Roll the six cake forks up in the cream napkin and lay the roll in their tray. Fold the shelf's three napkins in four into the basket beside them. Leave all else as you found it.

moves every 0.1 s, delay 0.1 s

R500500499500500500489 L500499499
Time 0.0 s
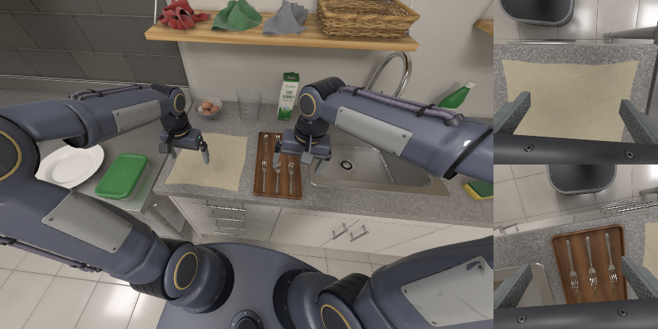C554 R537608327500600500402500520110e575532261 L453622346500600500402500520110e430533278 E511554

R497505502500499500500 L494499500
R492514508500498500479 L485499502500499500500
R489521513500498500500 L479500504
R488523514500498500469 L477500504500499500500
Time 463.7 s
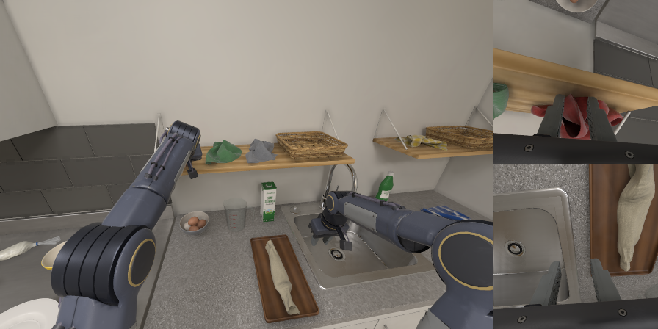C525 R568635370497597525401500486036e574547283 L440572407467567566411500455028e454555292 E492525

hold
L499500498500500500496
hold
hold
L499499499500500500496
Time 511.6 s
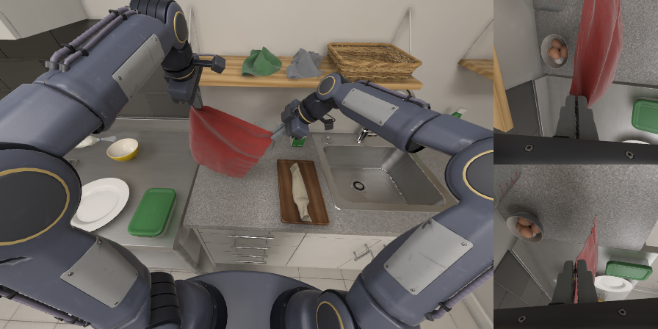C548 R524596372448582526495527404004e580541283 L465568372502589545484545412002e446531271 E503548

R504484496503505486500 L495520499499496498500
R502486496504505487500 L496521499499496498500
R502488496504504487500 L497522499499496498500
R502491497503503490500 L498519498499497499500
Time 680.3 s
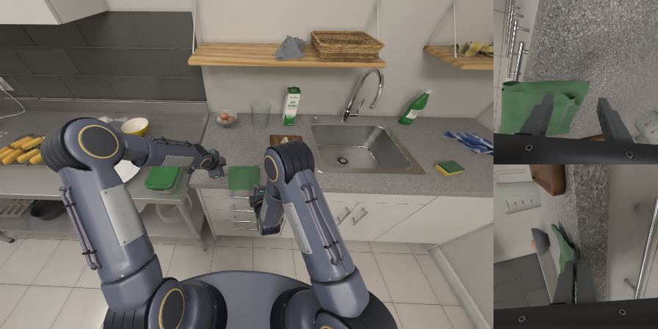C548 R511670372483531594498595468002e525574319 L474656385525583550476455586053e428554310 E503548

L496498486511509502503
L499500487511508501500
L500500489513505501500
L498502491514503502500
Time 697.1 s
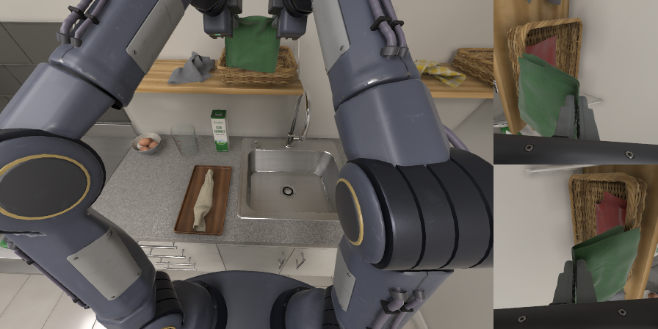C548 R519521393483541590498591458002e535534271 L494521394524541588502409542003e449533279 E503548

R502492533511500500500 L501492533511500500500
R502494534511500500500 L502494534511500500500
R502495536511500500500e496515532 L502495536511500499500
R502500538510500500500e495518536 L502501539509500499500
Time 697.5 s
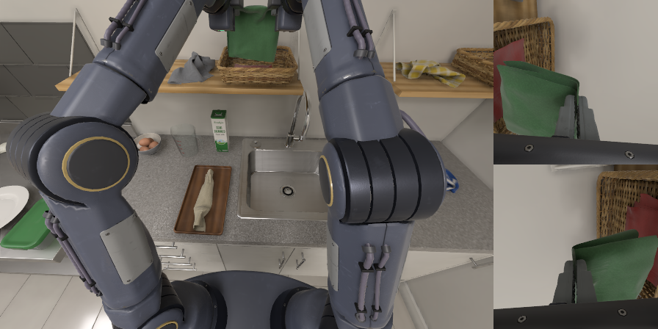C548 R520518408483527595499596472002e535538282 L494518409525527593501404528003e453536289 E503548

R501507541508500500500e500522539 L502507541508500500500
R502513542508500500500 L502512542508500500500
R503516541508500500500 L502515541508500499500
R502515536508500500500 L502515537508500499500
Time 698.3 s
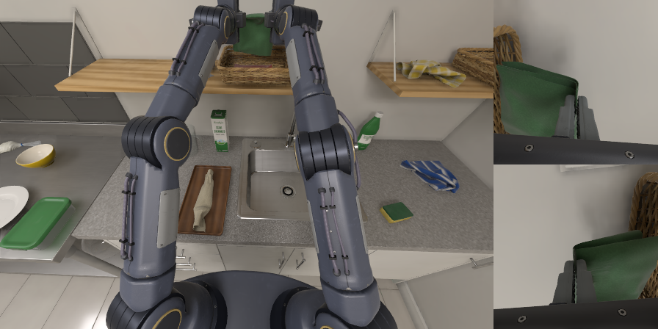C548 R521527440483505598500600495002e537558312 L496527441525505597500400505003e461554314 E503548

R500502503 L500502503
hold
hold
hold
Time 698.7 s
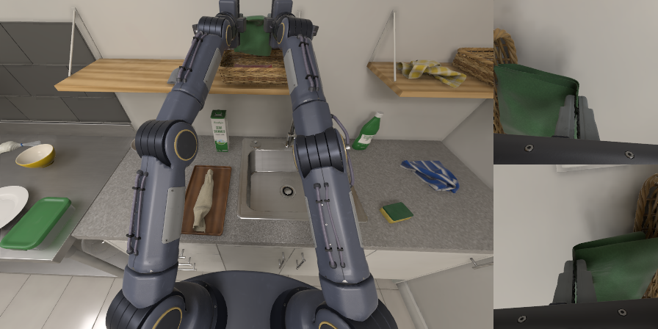C548 R521528444483501599500600499002e538563316 L496528445525501597500400501003e462558318 E503548

hold
R501501498 L501501498
hold
R501500497 L500500498
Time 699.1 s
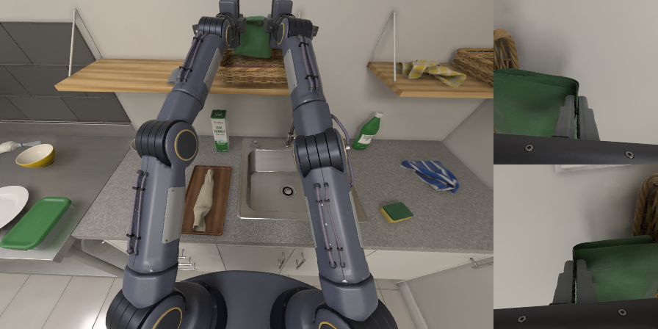C548 R521529444483501599500600499002e538563316 L496529445525501597500400501003e462558318 E503548

hold
hold
hold
hold
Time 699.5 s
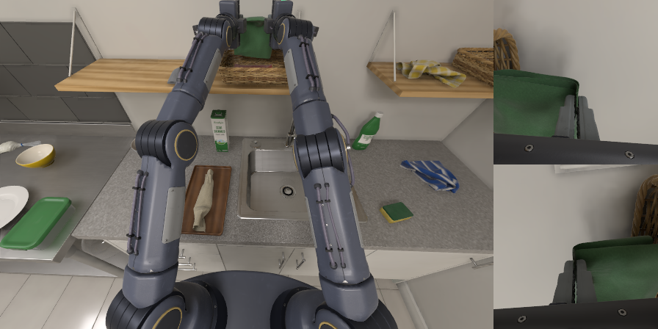C548 R521529444483501599500600499002e538563315 L496529445525501597500400501003e462558318 E503548

hold
hold
hold
hold
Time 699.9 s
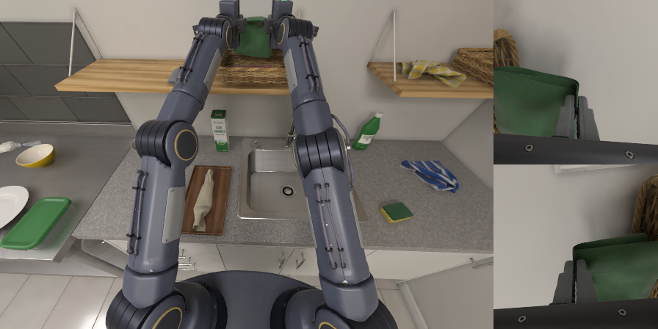C548 R521529444483501599500600499002e538563315 L496529445525501597500400501003e462558318 E503548

hold
hold
hold
hold
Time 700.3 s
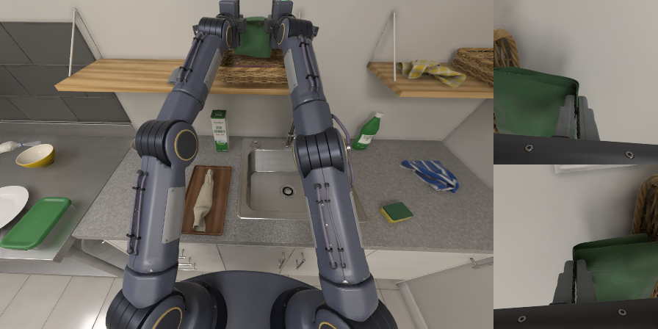C548 R521529444483501599500600499002e538563315 L496529445525501597500400501003e462558318 E503548

hold
hold
hold
R500505498499500500500 L500504498499500500500
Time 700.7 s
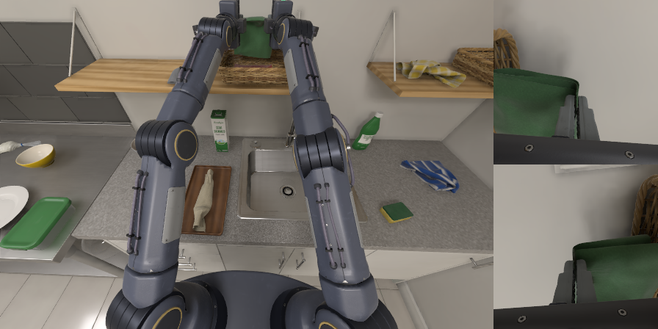C548 R521529444483501599500600499002e538563315 L496529445525501597500400501003e462558318 E503548

R500510498497500500500 L500509498497500500500
R500511498495500500500 L500511498496500500500
R501510497495500500500 L500511498495500500500
R501510496495500500500 L500510497494500500500
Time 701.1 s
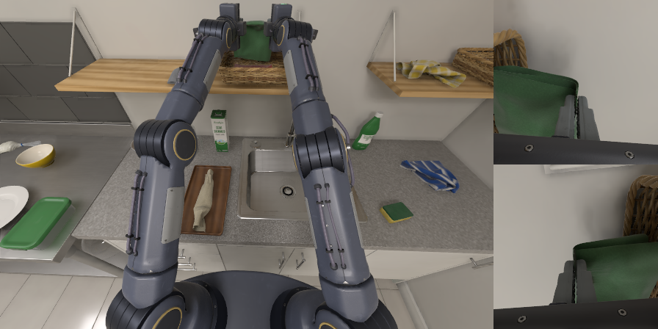C548 R521532444483505598500600495002e538562315 L496532445525505597500400505003e462558317 E503548

R500509494494500501500 L500509495494500500500
R500507492493500500500 L500508492494500500500
R500506491493500500500 L500507491494499501500
R500507490493500500500 L500506490493500501500
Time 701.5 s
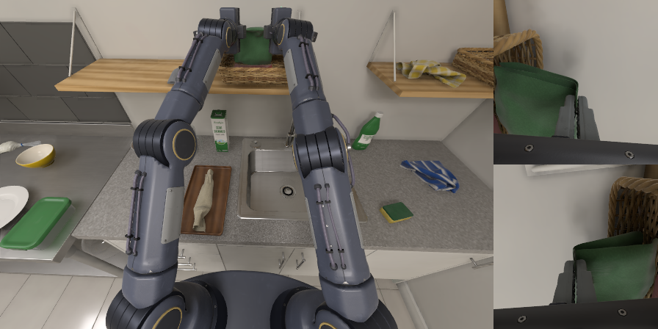C548 R521536443483514598499599486002e538562314 L496536444525513596500401514003e462557317 E503548

R500506489493500500500 L500506489492500500500
R500506488493500500500 L499505488492500500500
R500506487492500501500 L500505487493500500500
R500506484491500501500 L500506484492500500500
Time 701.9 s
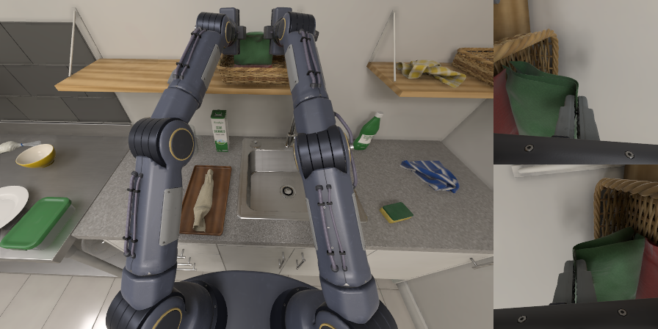C548 R521539439483524596499597476002e537559313 L496539440524524594501403525003e462555315 E503548

R500506481491500500500 L499507482490500501500
R499507479490500500500 L499507480490500501500
R499508479490500500500 L499507479490500501500
R500510480490500500500 L500509480489500500500
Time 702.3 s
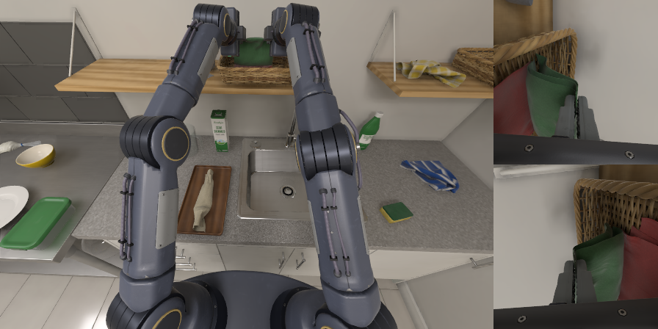C548 R521542433482536591499593463002e537555309 L495542434524536590501407537003e460551312 E503548

R500512480489500501500 L500512481489500500500
R500514481489500501500 L499514481489500501500
R499514481489500500500 L499514481489500501500
R499512482490500500500 L499512482490500500500
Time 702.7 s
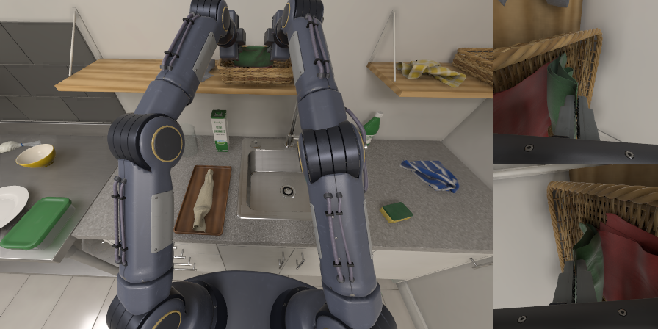C548 R521547425482550585498586449002e536551304 L495547426524550583502414551003e459549308 E503548

R499510483491500500500 L500510483491500500500
R500509483491500500500e497500499 L500509483492500501500
R500507485492500500500e498502500 L500507485493500501500
R500504490e499502501 L499504490495500500500
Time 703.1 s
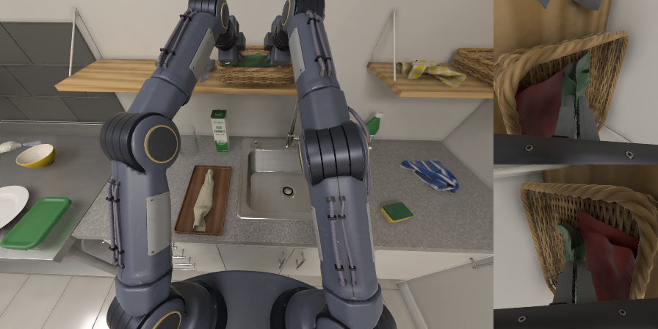C548 R520552419482561577498578438002e535550302 L495552420524561576502422562003e458547306 E503548

R500501495
hold
hold
hold
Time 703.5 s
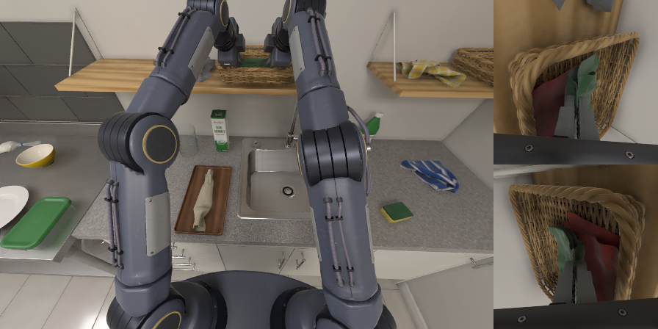C548 R520553416482564575498576435002e535550302 L495553418524564573503424565003e458547306 E503548

hold
L500498498
R499498499
hold
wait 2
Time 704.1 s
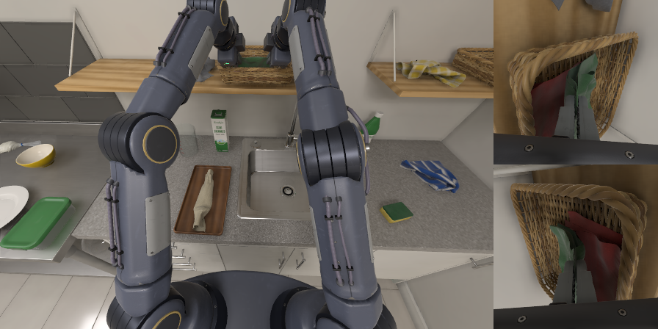C548 R520552417482564575498576435002e535550303 L495552418524564573502424565003e458547306 E503548

L500499498
R501499498500500501510 L500499499500500500510
R501499500500500501506 L500499500500500500505
R501499501500500500511 L500499501500500500510
R500499501 L500498501
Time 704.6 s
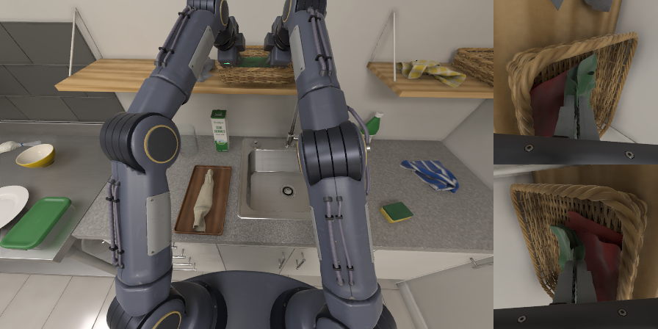C548 R520552417482564575497576435002e535550303 L495552418524564573503424565003e459547307 E503548

R500497500500500500513 L500497501500500500517
R500496499 L501496500
R501496498 L501495498
R500495496 L500494495
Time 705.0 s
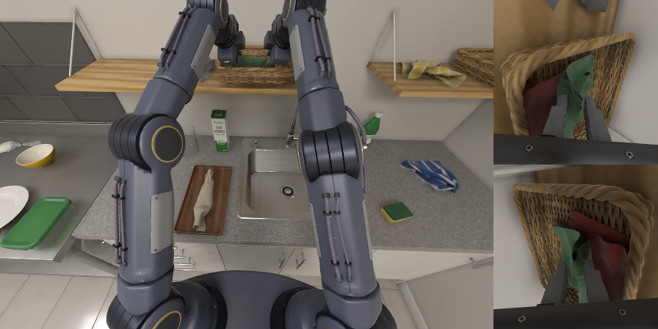C548 R520551418482564575497576435020e536552305 L495552419524564573502424565020e460549309 E503548

R500492493 L500493493
R500491490 L500491491
R500490488500500500503 L500490489500500500503
R500489488 L499489488
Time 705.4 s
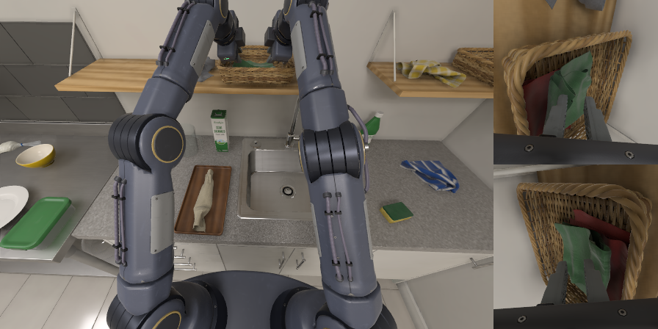C548 R520549416482564575497576435020e536551305 L495549417524564573503424565020e460548308 E503548

R500489489 L499488488
R499488489 L500488489
R499488488 L500488488
R500487487 L500488487
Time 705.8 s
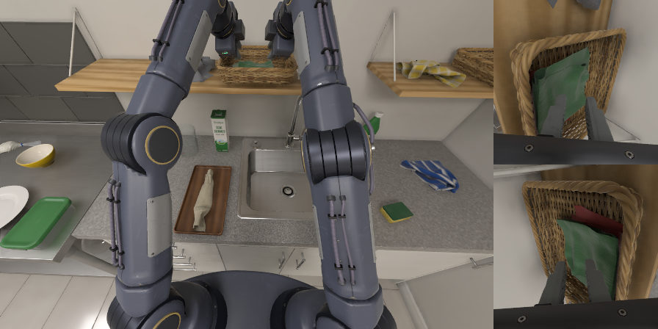C548 R520544412482564575497576435023e537550303 L495544413524564573503424565023e460546306 E503548

R500488485 L499488486
R500489483501500500500 L498489484501500500500
R501490481502500500500 L497489481502500500500
R502489478502500500500 L496489477502500500500
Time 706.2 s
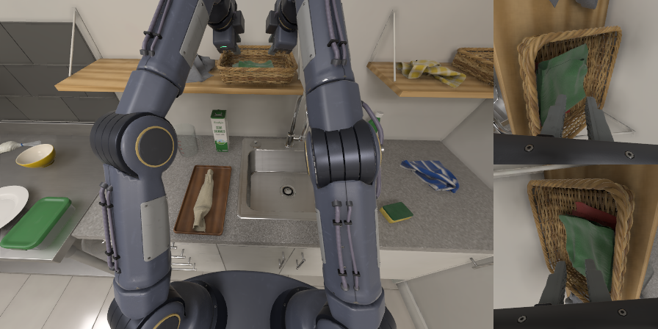C548 R520539406482564575497576435023e536546297 L494539408524564573502424565023e458543301 E503548

R503490475502500499500 L496490475502500500500
R504491474503500499500 L495491475503500500500
R504492473 L495492474
R503495482 L496495482501500500500
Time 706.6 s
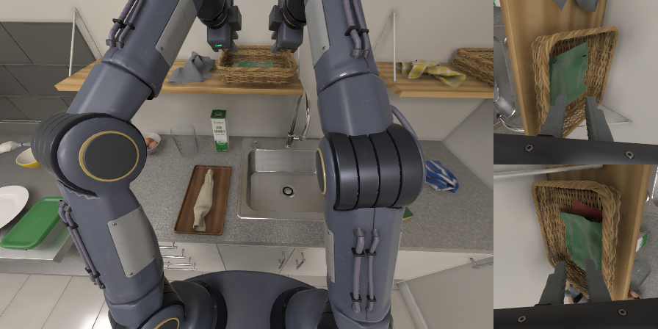C548 R521535397482561577498578438023e536538283 L492535398524561576502422562023e452537290 E503548

hold
hold
hold
R504500491499504505500 L492499497498497496500
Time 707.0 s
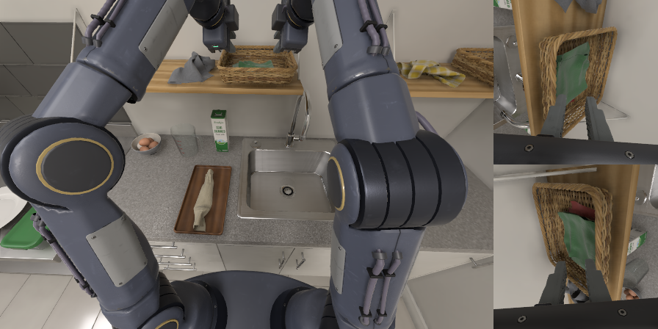C548 R522534394482561578498579438023e537536279 L491535395524560576502421562023e450535286 E503548

R508501485498508509500e499494484 L485499496497494492500
R510502483497510511500 L481499497496492490500
R510503485497511511503 L482501499495492490503
R510503486497510510500 L483502500495492490500
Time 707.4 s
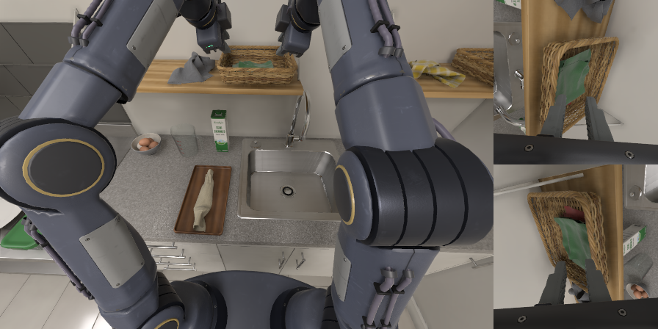C548 R524535389483561578484576437023e537534273 L486535394524561576490424564023e447535285 E503548

R510503486497510510500 L484502500496493490500
R510503485496510511500 L483502499496492490500
R508503486496510510500 L485502499495492490500
R509503488497510510500 L485503500495492490500
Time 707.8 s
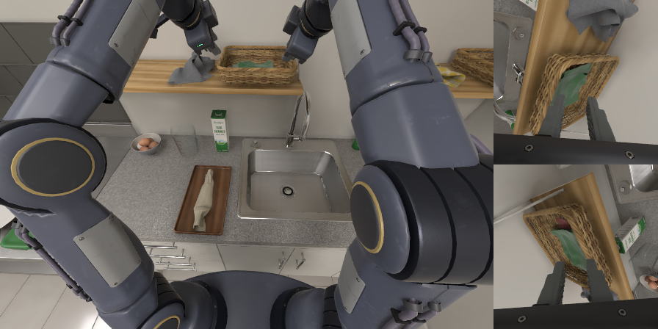C548 R528537384485562577463569437026e538532267 L479536395525562574472431567026e444535284 E503548

R509504488497510510503 L486504500496493490500
R509504488497510511500 L486504500496493490500
R507504489497509511500 L487503500495493490503
R507504490497509510500 L488505501495492490500
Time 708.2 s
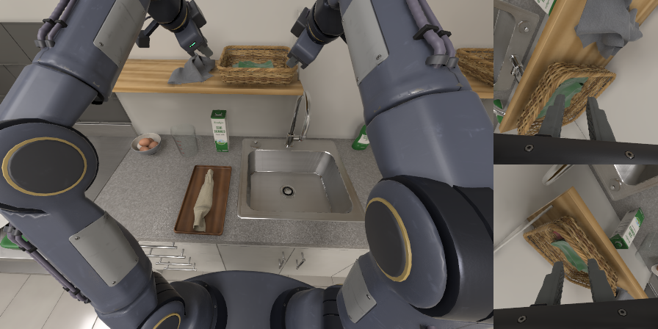C548 R532539379487563576444559442029e539531262 L473538395526564573455442567026e442535284 E503548

R507504491497509509500 L488507503495491489504
R507504491497509509500e497500494 L487509505494491488500
R507505491498509510500e497500493 L487510507494491488500
R506505491498509510500 L488512509494491489500
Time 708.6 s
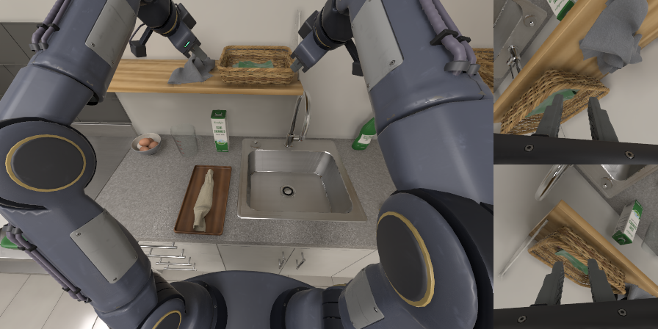C548 R535541376487565575429547448029e539531258 L467541397528565571438456565030e440536285 E503548

R507504491498508510500 L490513510494491489500
R507504491498508510500 L491514512494491488500
R507506492497509510500 L493514513494490488500
R506506492497509509500 L496515513494490488500
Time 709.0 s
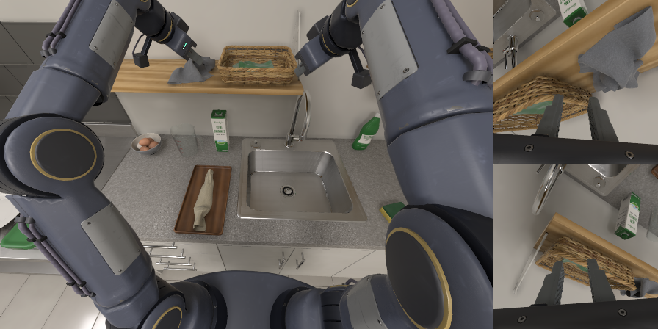C548 R538543373487565575417534456029e539530255 L463546402530567568424474559030e439537289 E503548

R506505492498508509503 L498514513495491489500
R505505492498508510500 L502514514496494492500
R506506493498509510500 L505513516498496494500
R506506494497509510500 L508514519498496496500
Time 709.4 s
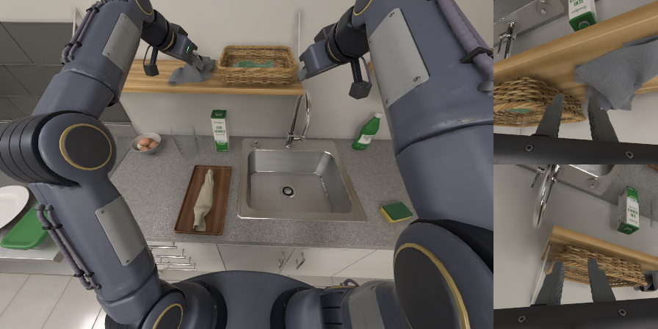C548 R540545370487566574408520466029e539530252 L461553408532567567414491550030e440540295 E503548

R505506494498509509500 L510514521498496496500
R505506495498509509500 L513514523499497496500
R504506495498508509500 L514513522499497496500
L509508513
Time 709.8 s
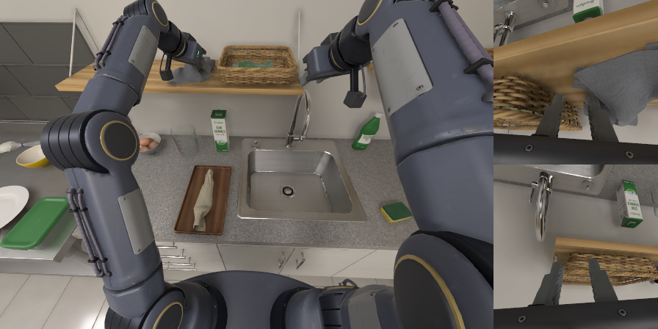C548 R542548368488566574402505479032e538531250 L466559418533567567411498546030e444545304 E503548

R501501498499501502500
L500498498
hold
L501500500
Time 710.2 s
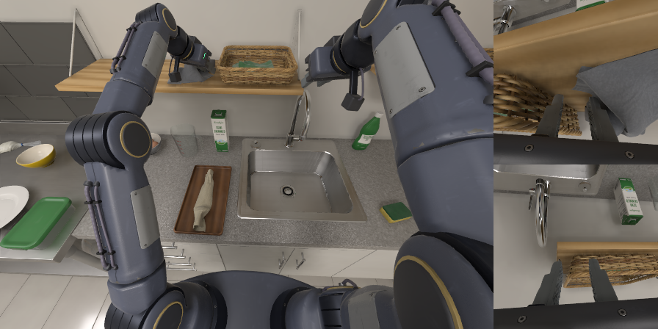C548 R543549367487567573401500483032e538531250 L468561421533567567410500544030e445548308 E503548

L502502504
L503504507
L503505507
L503505505
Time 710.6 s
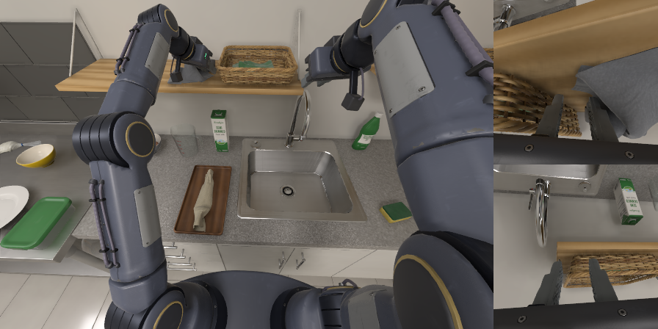C548 R543549367487567573401500483032e538531250 L468562423533567567410500544030e446550310 E503548

L502504502
L501504500
L500503499
L500503498
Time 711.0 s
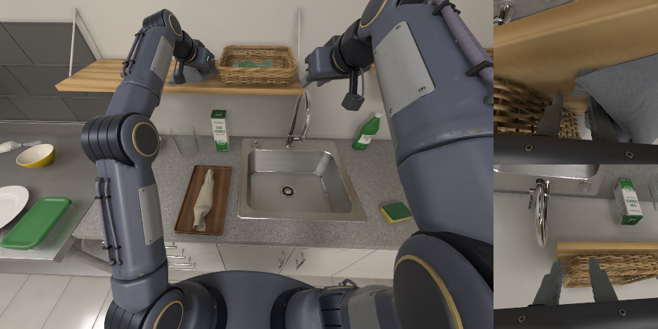C548 R543549367487567573402500483032e538531250 L469565425533567567410500544030e447551311 E503548

hold
hold
hold
L501502499499500500495
hold
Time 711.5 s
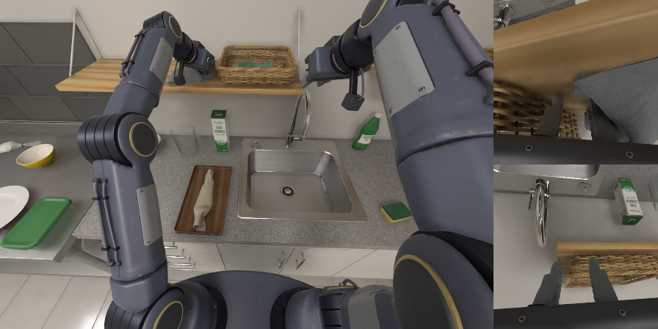C548 R543549367487567573402500483032e538531250 L469565425533566567410499544030e446550311 E503548

hold
hold
L501502498499500500496
hold
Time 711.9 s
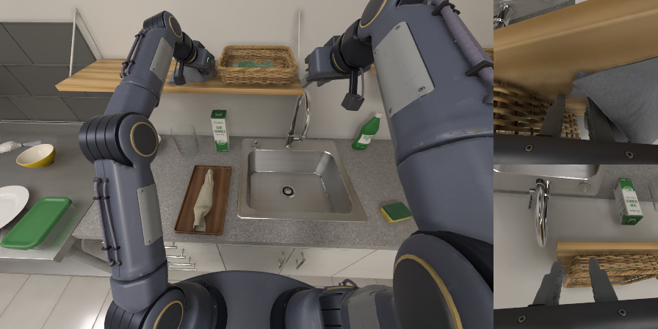C548 R543549368487567573402500483032e538531250 L469565425533567567410500544025e446551311 E503548

L501502498500500500493
L502502498
hold
hold
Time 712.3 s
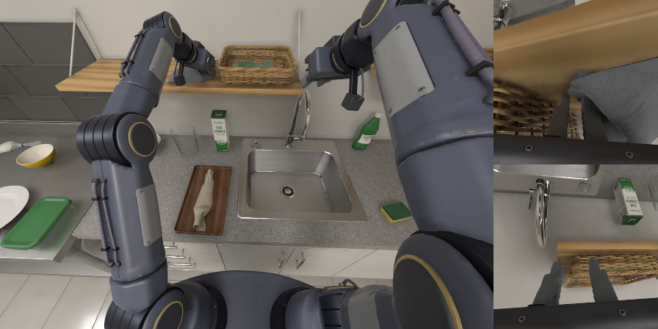C548 R543549368487567573402500483032e538531250 L469565425533566568410499544015e446550311 E503548

L501502499499500500497
hold
hold
hold
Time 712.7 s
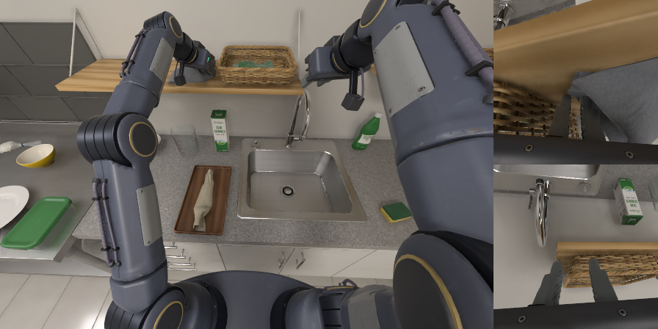C548 R543549368487567573402500483032e538531250 L469565425532566567410499544012e446550311 E503548

L502502498499500500497
L502502498499500500497
hold
hold
L501502499499501500497
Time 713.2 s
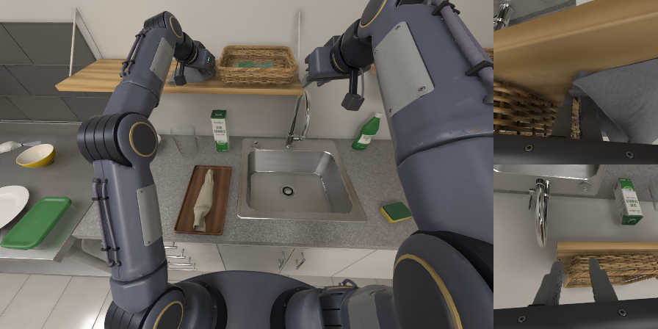C548 R543549368487567573402500483032e538531250 L469565425532566567410500544008e447550311 E503548

hold
L501502499500500500505
hold
hold
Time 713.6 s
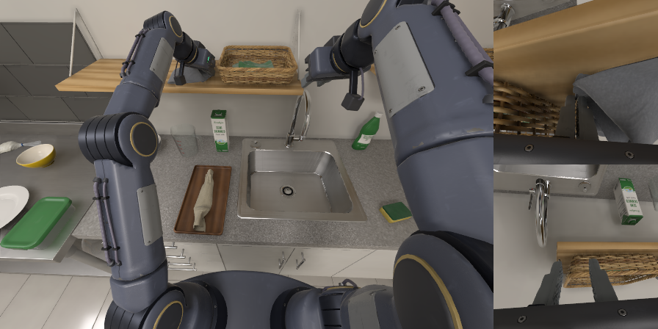C548 R543549368487567573402500483032e538531250 L470565425533566567410500544002e446550311 E503548

hold
L501502498499500500495
hold
hold
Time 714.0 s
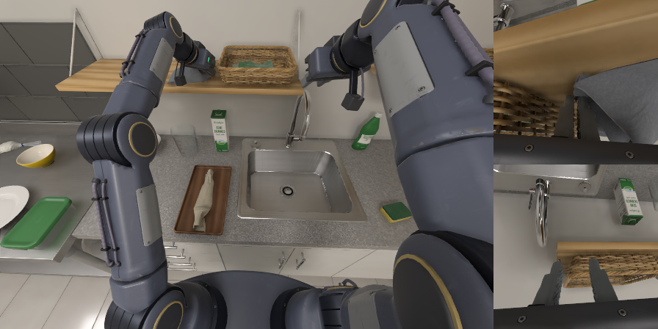C548 R543549368487567573402500483032e538531250 L470565425533566567410500544004e446550311 E503548

hold
hold
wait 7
L499498497
L497494495
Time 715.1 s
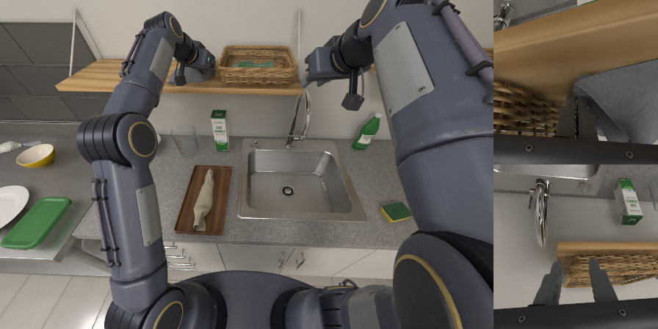C548 R543549367487567573402500483032e538531250 L470565425533566567410500544001e446550310 E503548

L495490494
L495488491
L495487489500499500500
L495487488500498500500
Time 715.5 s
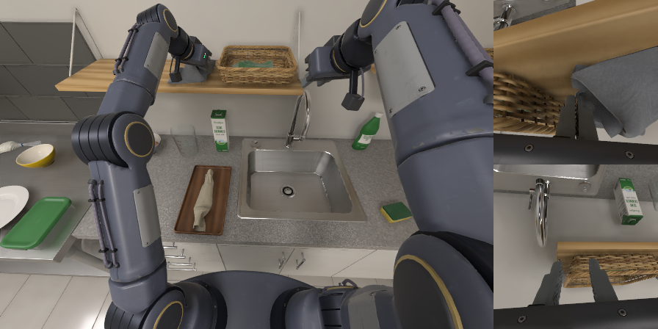C548 R543549367487567573402500483032e538531250 L468561422533567567410500544001e446549309 E503548

L494487485500497500500e502489487
L493486482500496500500
L494485480500497500500
L494487480500497500500
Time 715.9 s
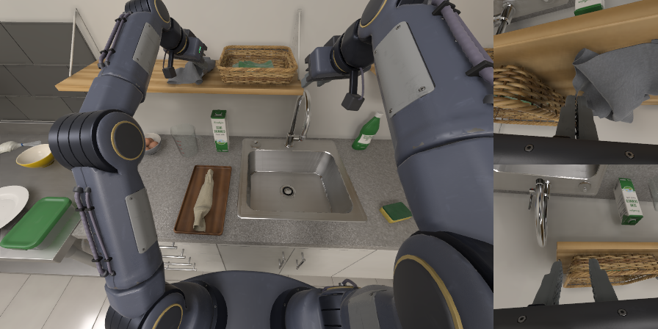C548 R543549367487567573402500483032e538531250 L465556416530567568408500540001e446544303 E503548

L495492486
hold
hold
hold
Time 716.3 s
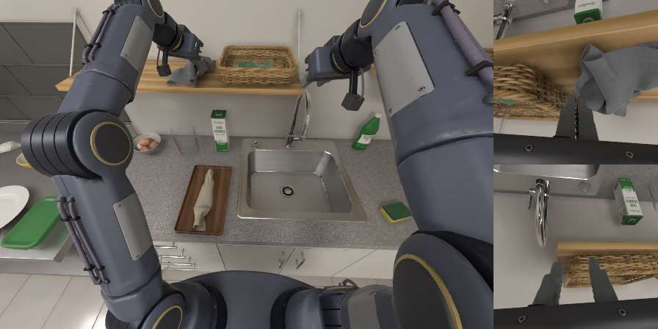C548 R543549368487567573402500483032e538531250 L463553412528567569407500538001e444541298 E503548

hold
hold
hold
L501498498
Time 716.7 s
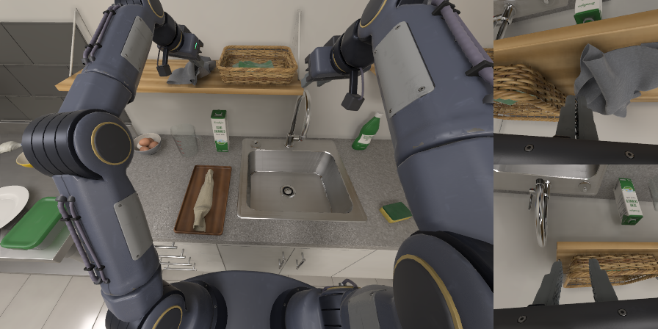C548 R543549367487567573402500483032e538531250 L463553412528567569407500538001e444541298 E503548

hold
hold
hold
hold
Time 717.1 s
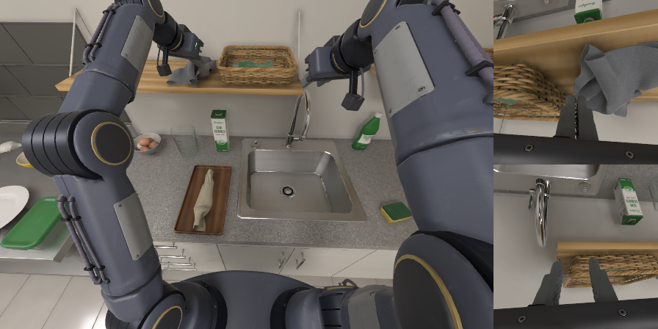C548 R543549367487567573402500483032e538531250 L464553412528567569407500538001e444541298 E503548

hold
L500491498501498500500
L500483496501496500500
L500478495501495500500
L500478495501495500500
